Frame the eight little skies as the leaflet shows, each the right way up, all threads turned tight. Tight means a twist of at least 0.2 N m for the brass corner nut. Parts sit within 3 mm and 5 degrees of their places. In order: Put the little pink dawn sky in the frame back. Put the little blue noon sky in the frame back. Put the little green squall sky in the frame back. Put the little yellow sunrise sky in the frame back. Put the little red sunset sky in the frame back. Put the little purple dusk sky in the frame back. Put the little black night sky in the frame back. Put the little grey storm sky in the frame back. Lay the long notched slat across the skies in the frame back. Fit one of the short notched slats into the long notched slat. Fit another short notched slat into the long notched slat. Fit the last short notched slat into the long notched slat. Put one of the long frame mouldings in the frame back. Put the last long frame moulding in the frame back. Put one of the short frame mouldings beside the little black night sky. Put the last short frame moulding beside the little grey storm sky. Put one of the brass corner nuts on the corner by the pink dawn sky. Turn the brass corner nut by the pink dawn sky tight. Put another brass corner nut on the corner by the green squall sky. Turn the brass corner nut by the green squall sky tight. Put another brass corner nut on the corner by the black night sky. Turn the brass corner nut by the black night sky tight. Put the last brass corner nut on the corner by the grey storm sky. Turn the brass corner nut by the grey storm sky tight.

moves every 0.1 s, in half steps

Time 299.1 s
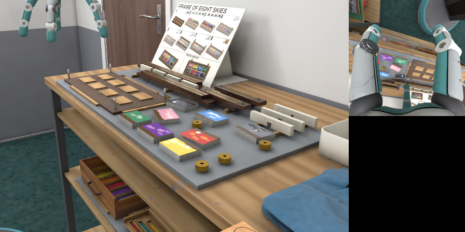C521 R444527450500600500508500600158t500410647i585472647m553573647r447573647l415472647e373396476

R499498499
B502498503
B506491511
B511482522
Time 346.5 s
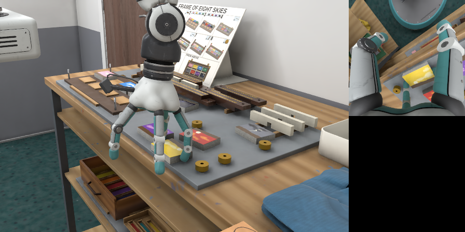C521 R488583418486599490582517554135t500425648i594470643m547560647r454559647l402468642e458427429

Rt500488499i515495490m504510500r495511500l488496491
Rt500490499i512496491m504509499r495510499l492497493
Ri508497493l496499497
Ri506498494l495498495
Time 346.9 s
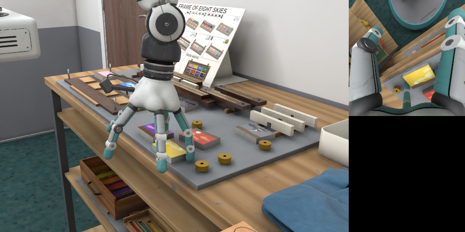C521 R488583418486599490582517554158t500413647i609465633m551570647r449571647l392465633e458427429

Ri504499496
R497498500
R497494500
R499490499
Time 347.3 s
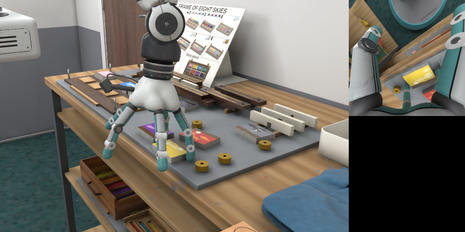C521 R488582418486599490582517554158t500412647i612464629m551571647r449571647l388463629e458427430

R499488499
R499488499
R497492500
hold
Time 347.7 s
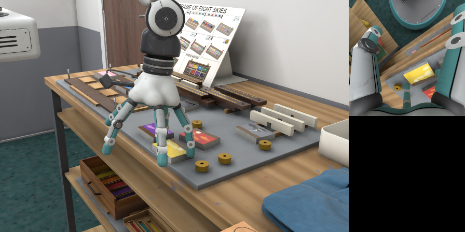C521 R488580418486599490582517554158t500412647i613464629m551571647r449571647l387463629e456425430

hold
hold
R509490505503500497500t500504500m498497500r502498500
R522482515507502493500t500507500m496494500r504495500
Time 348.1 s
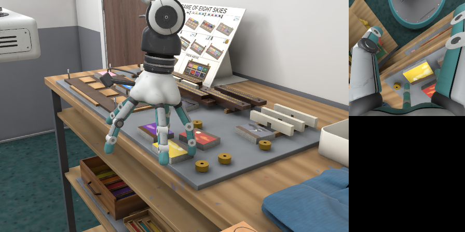C521 R490579419487599492583515554156t500414647i613464629m550569647r450570647l387463629e456425430

R542484531511502485500t500510500m494492500r505492500
R557494541512502481500t500510500m494492500r506491500
R548504533509502484500t500508500m494492500r506491500
R531510520507502490500t500506500m494491500r506491500
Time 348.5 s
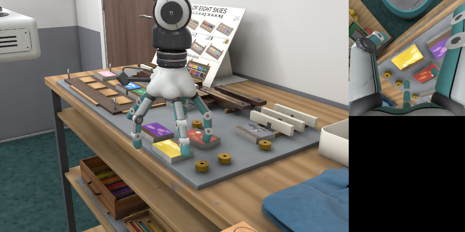C521 R500579426498600499584502554131t500426647i613464629m543559647r457559647l387463629e456425432

R513506509t500505500m493491500r506491500
R501500501503500497500t500505500m493491500r506491500
Rt500506500m493491500r507491500
Rt500507500m493491500r507491500
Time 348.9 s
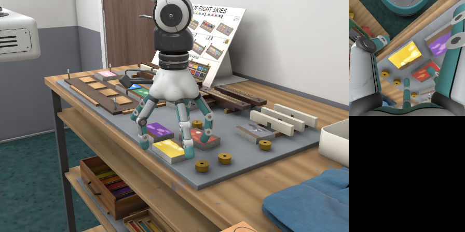C521 R501579427500600500584500554110t500433647i613464629m535549647r464549647l387463629e457425432

Rt500508500m493491500r507491500
Rt500509500m493490500r507491500
Rt500509500m494491500r507491500
Rt500508500m497496500r503496500
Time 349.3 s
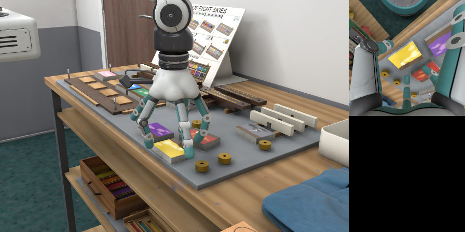C521 R501579427500600500585500553085t500443647i613464629m528538647r472539647l387463629e457425432

Rt500508500m498496500r503496500
Rt500509500
Rt500501499r501498499
Rt500504499i498500502m497496499r503495499l503501502
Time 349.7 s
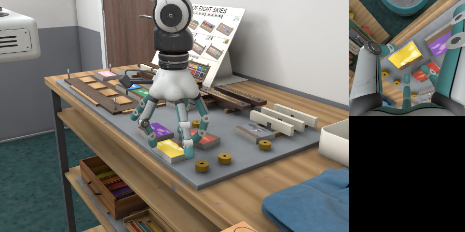C521 R501579427500600500584500553077t500450647i613464629m526536647r474536647l387463629e457425432

Ri501500500m499500500r501499500l499500500
Rt500505500
Rt500504500
Ri498500501m499498499r501498499l501500501
